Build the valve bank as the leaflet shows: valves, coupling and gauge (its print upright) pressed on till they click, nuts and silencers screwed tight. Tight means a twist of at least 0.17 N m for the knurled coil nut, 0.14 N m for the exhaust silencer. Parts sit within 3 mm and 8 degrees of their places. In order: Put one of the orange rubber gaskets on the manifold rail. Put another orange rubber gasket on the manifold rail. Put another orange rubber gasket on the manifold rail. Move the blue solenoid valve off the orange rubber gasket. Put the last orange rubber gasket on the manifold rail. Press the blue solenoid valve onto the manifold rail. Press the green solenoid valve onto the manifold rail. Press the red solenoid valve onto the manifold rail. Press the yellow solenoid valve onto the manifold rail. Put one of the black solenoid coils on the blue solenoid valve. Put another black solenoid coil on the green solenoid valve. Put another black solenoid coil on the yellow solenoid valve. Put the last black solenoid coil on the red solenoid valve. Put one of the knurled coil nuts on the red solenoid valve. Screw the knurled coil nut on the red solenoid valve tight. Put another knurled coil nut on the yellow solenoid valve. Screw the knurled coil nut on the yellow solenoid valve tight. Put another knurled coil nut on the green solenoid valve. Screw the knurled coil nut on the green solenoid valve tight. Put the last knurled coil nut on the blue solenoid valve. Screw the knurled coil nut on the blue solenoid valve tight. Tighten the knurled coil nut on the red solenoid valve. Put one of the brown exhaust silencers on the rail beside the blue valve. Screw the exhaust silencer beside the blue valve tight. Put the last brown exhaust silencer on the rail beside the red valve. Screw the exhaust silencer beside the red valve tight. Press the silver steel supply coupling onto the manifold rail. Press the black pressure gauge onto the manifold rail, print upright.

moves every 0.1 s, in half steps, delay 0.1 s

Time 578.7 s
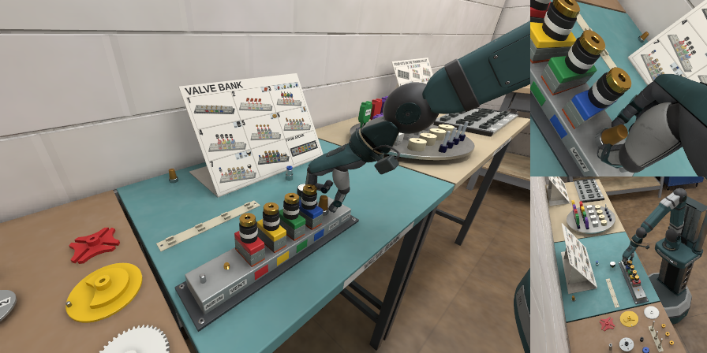C528 R526572357500600500416500554015t515526624i515568625m507543573e617476303

R498508502i500501500
R498508502t500499500
R500508500
R500506500
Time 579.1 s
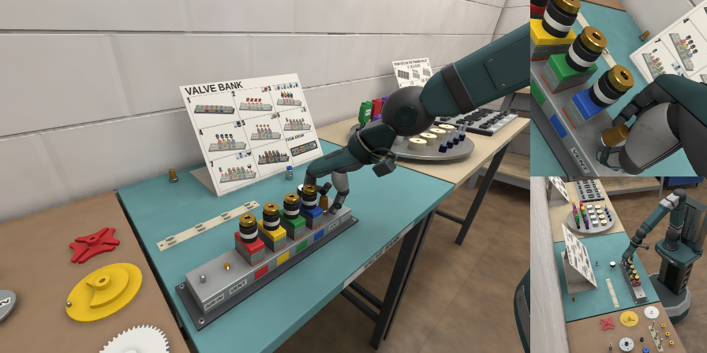C528 R526573358500600500416500554017t515524624i515570625m507543574e616476303

hold
hold
Rt500504500i500496500
hold
Rt500504500i500496500
